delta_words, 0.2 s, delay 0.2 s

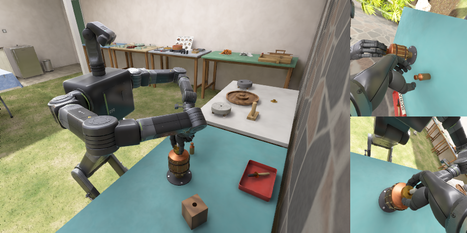R -1 519 635, 0 100 -1, -46 0 89, 37, tips 15 22 124, 21 72 125, 4 75 125, -12 68 122, -27 71 109. L 66 586 810, 37 89 -29, 61 0 79, 40, tips 15 -19 124, 21 -74 125, 4 -75 125, -13 -75 122, -28 -77 109. Base. Camera 688, -1 49 87, 100 2 0

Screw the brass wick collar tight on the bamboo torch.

R left 1 down 2 away 3 cw 49 close 14t504538485i499477493m501485495r500500500l500500500 L down 1 open 1t500500500i500500500m500500500r500500500l500500500 B500500500
